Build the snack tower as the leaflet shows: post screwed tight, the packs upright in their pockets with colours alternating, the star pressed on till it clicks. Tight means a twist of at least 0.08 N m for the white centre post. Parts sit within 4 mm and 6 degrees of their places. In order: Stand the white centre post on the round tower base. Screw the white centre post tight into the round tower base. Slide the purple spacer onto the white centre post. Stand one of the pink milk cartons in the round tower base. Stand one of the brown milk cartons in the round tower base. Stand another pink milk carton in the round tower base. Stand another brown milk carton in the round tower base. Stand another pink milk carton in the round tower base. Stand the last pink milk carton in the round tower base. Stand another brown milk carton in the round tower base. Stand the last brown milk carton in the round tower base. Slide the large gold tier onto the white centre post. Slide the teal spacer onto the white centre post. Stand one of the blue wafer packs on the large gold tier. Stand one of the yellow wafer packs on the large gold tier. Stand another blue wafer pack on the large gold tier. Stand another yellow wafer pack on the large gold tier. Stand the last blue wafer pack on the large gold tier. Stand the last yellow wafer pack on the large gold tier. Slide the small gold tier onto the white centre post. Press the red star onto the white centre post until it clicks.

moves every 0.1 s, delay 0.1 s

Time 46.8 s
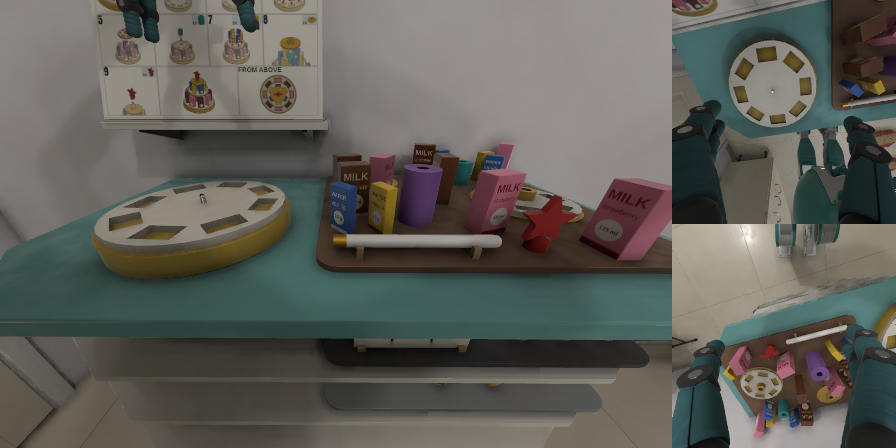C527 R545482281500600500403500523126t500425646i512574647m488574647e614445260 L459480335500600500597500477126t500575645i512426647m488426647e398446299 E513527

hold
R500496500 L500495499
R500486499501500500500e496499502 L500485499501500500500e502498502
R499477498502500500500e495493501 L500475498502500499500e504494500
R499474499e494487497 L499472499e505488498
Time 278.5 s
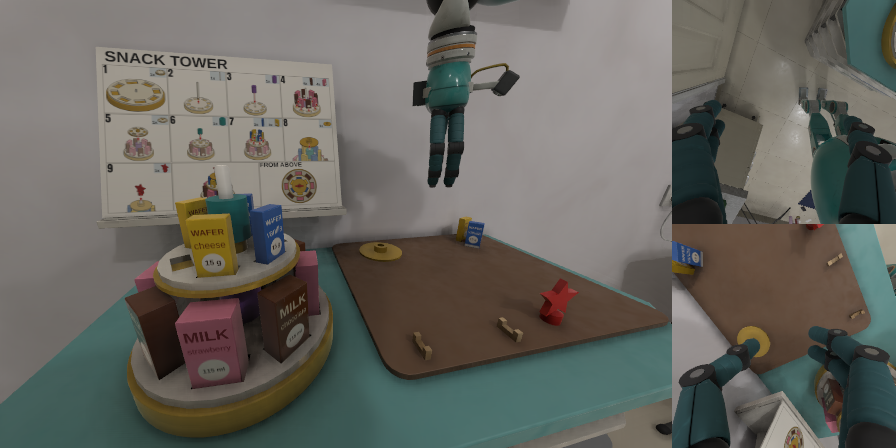C518 R545511347510599513476515404052t500465645i512534646m488534646e607448307 L405488222500600500582500557126t500575645i512426647m488426647e390448151 E465518

R537521534503476491500
R538521533503476490500
R538521533502475490500
R537521533502476489500
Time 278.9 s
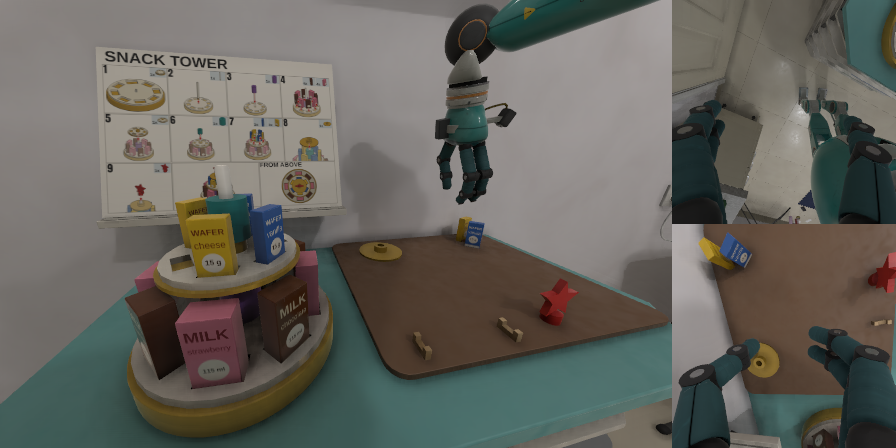C518 R562521362517596522514519403052t500465645i512534646m488534646e611451305 L405488222500600500582500557126t500575645i512426647m488426647e390448151 E465518

R537521534502476489500
R537521534501476488500e498504503
R537521533500477488500e496504505
R536521534500477488500e494505507
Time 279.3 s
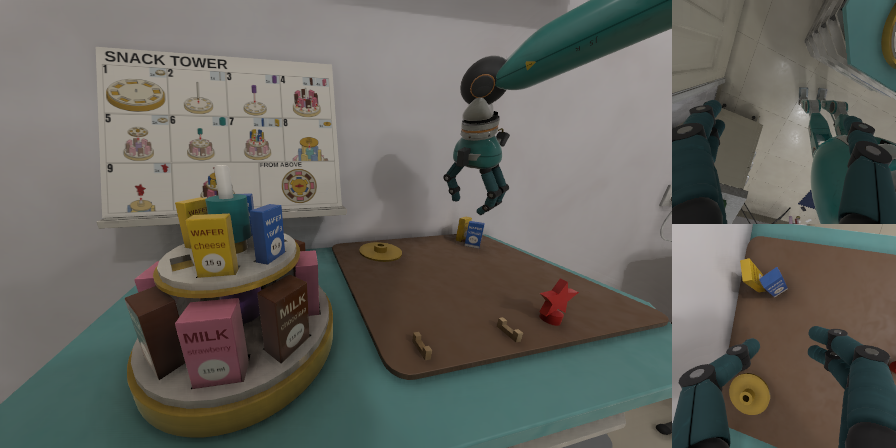C518 R579530377523592530551515415052t500465645i512534646m488534646e611453305 L405489222500600500582500557126t500575645i512426647m488426647e390448151 E465518

R535521532500478487500
R530517527500481489500
R522513520500486492500
R511506512500493495500
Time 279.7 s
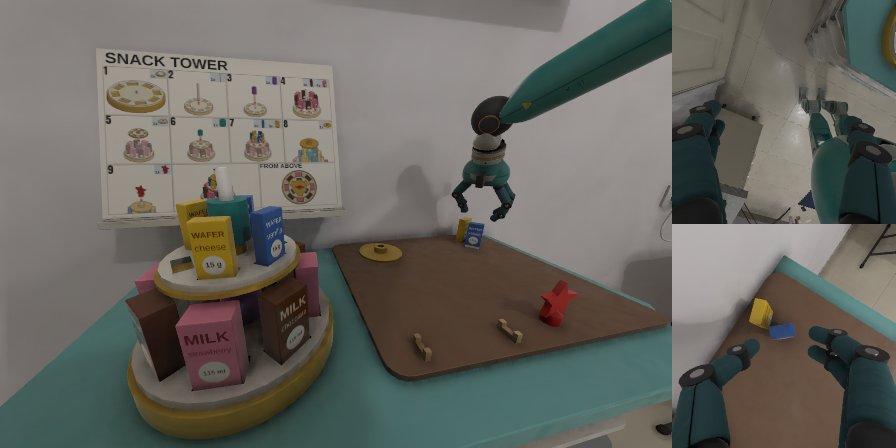C518 R594539391529588538576503436052t500465645i512534646m488534646e608456308 L405489222500600500582500557126t500575645i512426647m488426647e390448151 E465518

R503502504500498498500
hold
hold
R496507499500499500500
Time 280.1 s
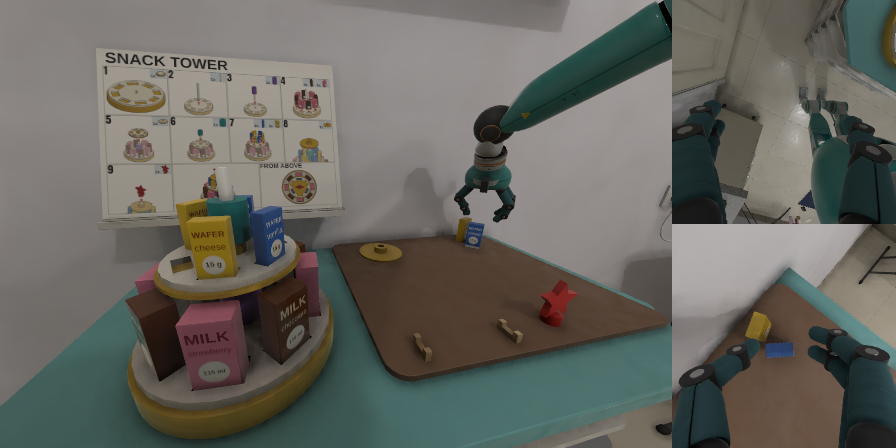C518 R597541394530587540581499441052t500465645i512534646m488534646e607458309 L405489222500600500582500557126t500575645i512426647m488426647e390448151 E465518

R493514498500498500500t500503500i500496500m500497500
R495518499i500498500m500498500
R499518500i500497500m500497500
R500516499t500503500i500498500
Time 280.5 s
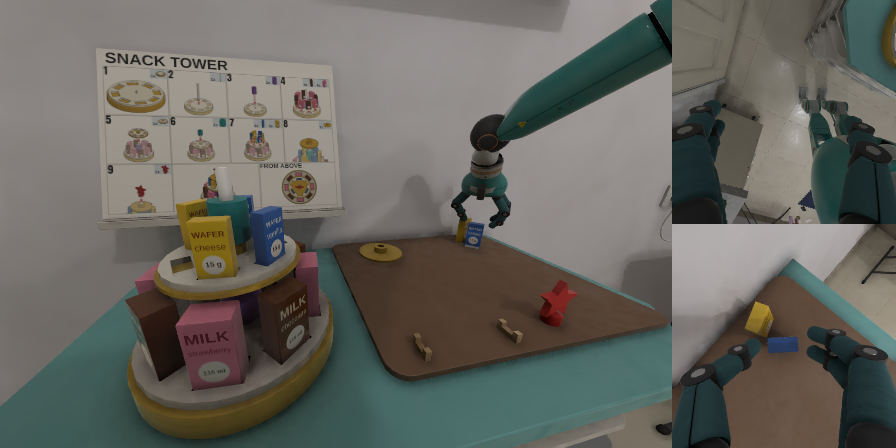C518 R595546394530587540582499442048t500467645i512532646m488532646e606459311 L405489222500600500582500557126t500575645i512426647m488426647e390448151 E465518

R499512499t500508499i500494499m500494499
R500506500t500502500i500498500m500498500
Rt500498501i500501501m500501501
R500500500t500496501i500502501m500502501
